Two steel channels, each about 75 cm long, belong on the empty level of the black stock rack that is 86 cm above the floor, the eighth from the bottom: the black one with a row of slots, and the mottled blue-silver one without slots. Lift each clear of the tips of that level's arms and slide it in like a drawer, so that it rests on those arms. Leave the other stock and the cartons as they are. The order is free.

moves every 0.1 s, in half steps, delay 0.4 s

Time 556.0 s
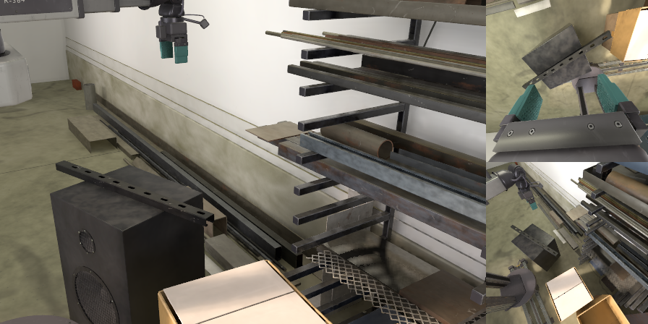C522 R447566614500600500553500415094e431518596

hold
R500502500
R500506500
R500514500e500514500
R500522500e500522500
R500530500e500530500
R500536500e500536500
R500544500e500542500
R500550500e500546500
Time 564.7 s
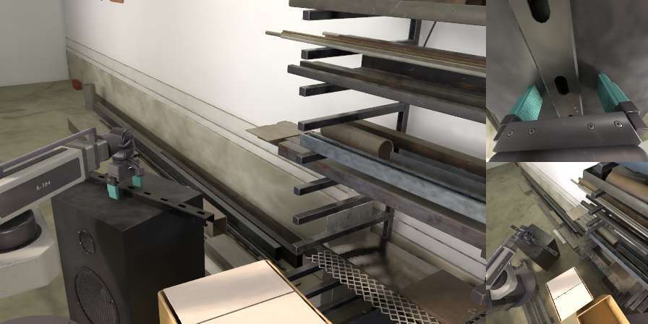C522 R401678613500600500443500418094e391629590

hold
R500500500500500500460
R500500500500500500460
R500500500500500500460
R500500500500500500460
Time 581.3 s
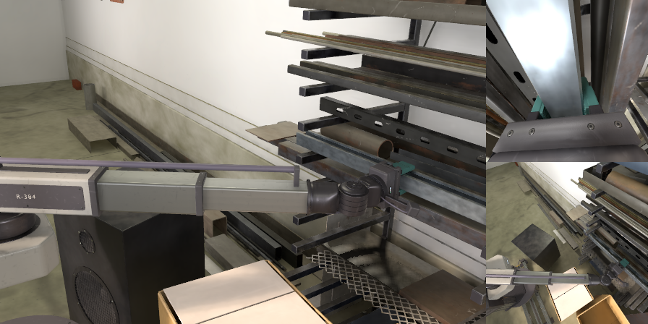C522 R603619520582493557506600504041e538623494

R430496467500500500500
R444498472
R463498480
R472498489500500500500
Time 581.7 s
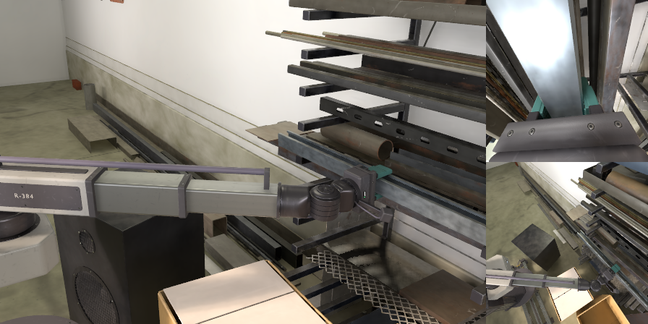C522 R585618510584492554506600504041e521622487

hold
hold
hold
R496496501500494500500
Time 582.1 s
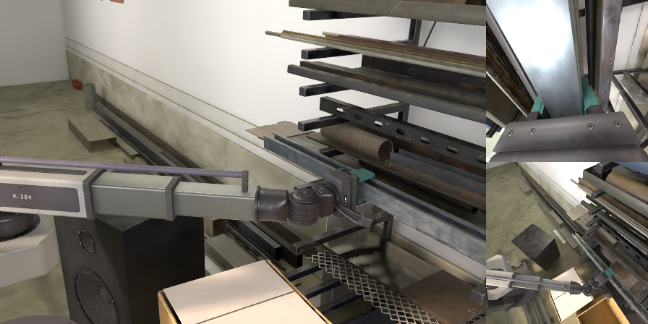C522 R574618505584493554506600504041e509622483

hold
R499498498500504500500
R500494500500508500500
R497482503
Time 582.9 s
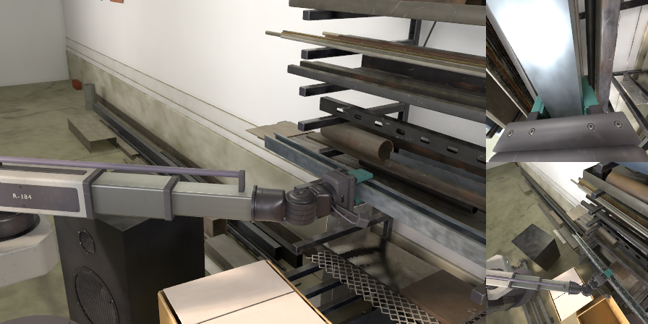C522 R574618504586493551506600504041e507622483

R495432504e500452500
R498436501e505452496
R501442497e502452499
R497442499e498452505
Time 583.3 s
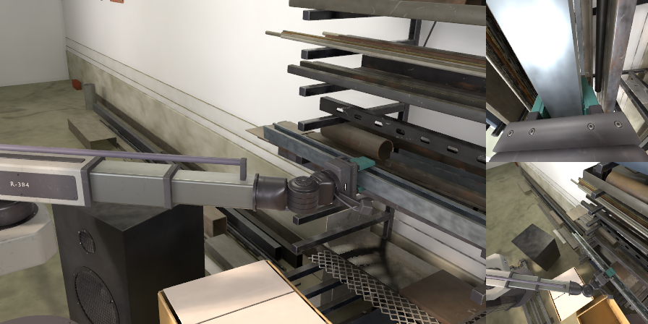C522 R574610504585492552507600504041e508614482

R494448502e500452500
R496462501e504460494
R502480499e502480499
Re498498505
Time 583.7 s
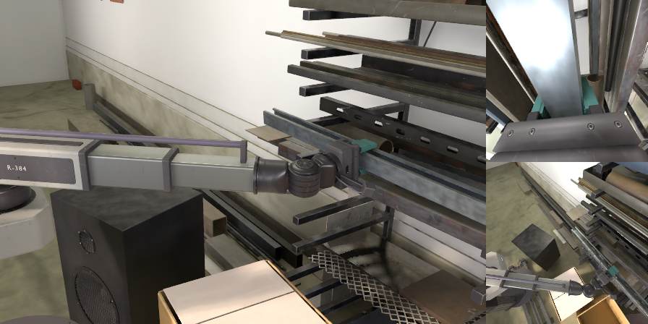C522 R574598504585490552509599505041e508604482

hold
hold
hold
R513496506
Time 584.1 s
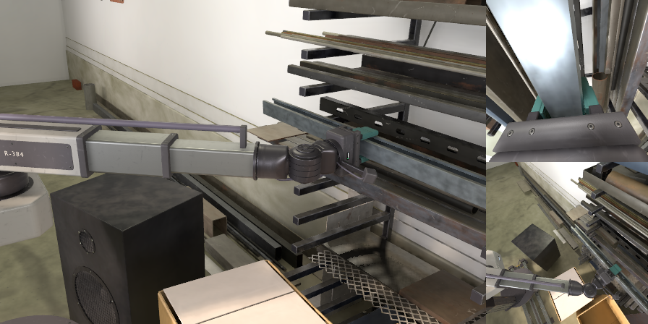C522 R574592504585492552506600504041e508596482

R524496519
R549496535
R571496546
R586496553
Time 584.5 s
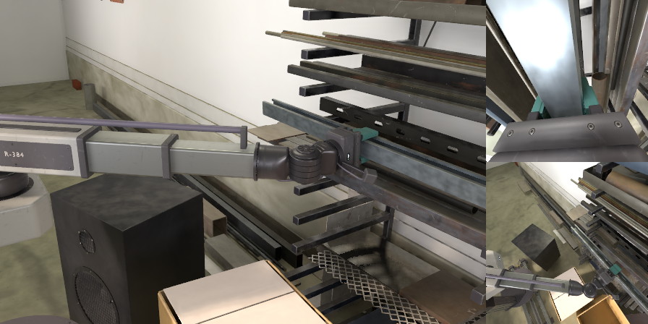C522 R574592504585492552507600504041e508596482

R585496556
R575496551
R564496540
R543500529499504503500
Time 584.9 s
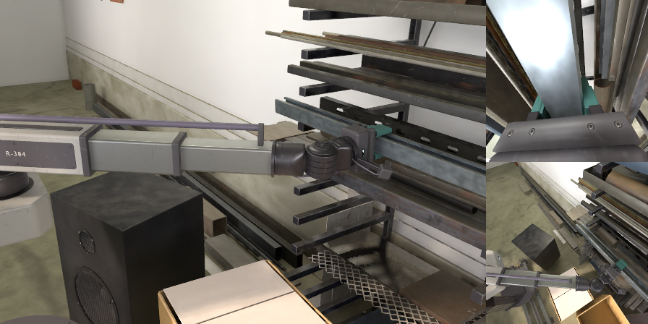C522 R585592511585492552507600504041e517596487

R524504519498500505500
R508512510496498506500
R501514502495498508500
R499514496494504507500
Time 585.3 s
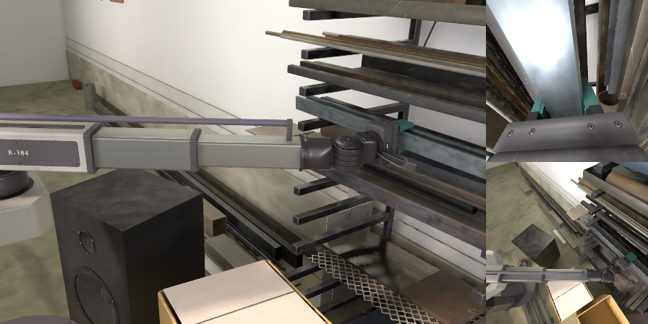C522 R600592521585492553506600504041e533596495

R496510500496502506500
R496508501495498504500
R498504501498498505500
hold
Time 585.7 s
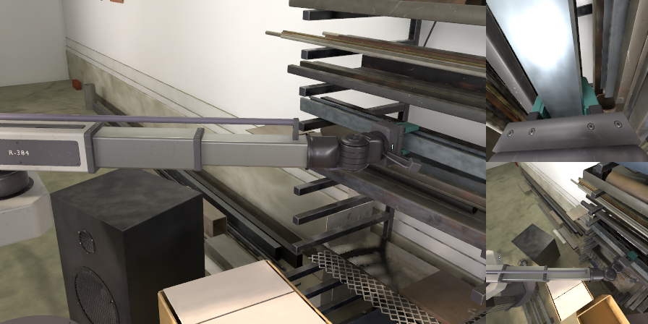C522 R603595522585498553501600502041e537596497

hold
hold
R497506499499500503534
hold
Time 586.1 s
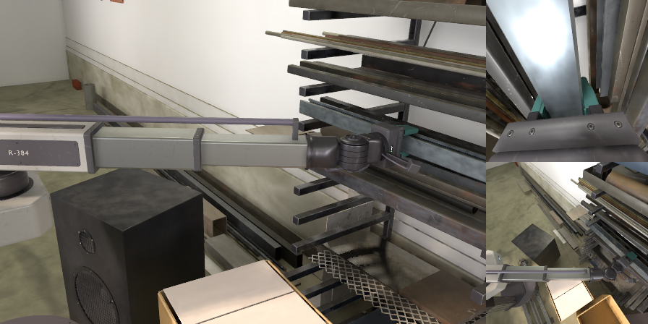C522 R603597522584501554499600499041e536596497

hold
hold
R500502500500500500500
hold
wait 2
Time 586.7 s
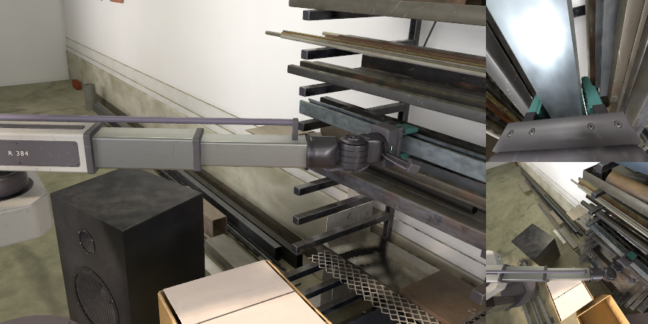C522 R602597522584502554498600499052e536596497

R492500497
R481498490
R461498476501500497500
R440496461
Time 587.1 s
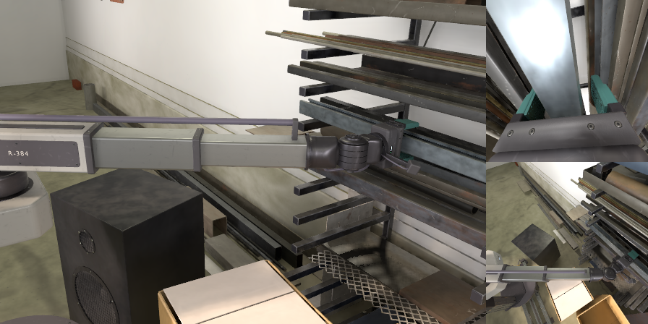C522 R602597522584502554498600499075e536596497

R421496449501500497500
R410496442
R406498444
R408500443
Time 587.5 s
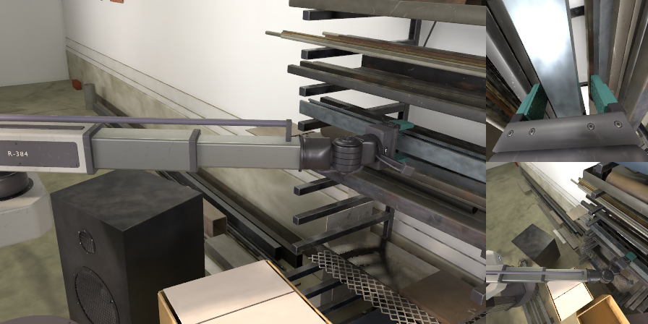C522 R597597519584501554499600499075e533596495

R416500448
R430500456
R447500467
R464500477
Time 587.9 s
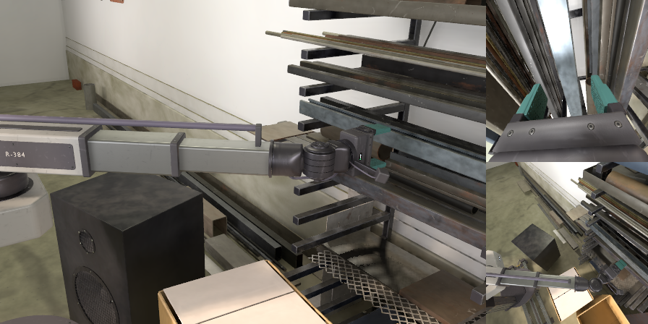C522 R579597508584500554500600500075e516596486

R481500488
R492500495
hold
hold
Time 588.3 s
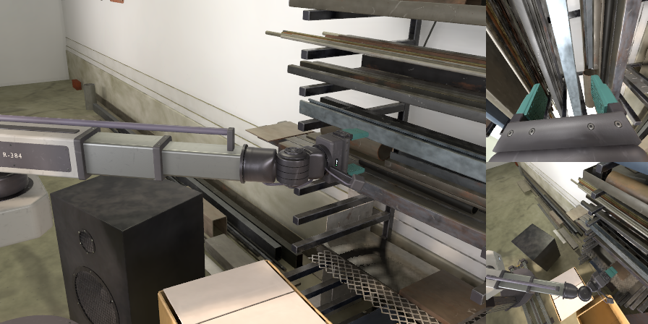C522 R566596500584500554500600500075e502596479

hold
hold
hold
hold
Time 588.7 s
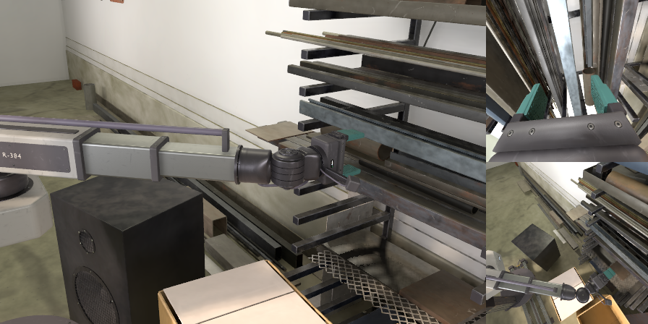C522 R564596499584500554500600500075e499596477

hold
hold
hold
hold
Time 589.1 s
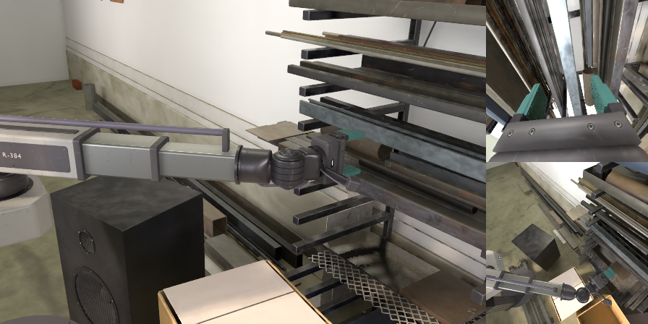C522 R564596499584500554500600500075e499596477

hold
hold
hold
hold
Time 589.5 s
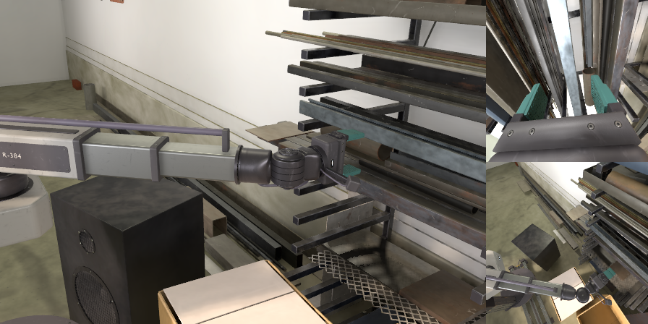C522 R564596499584500554500600500075e499596477

done
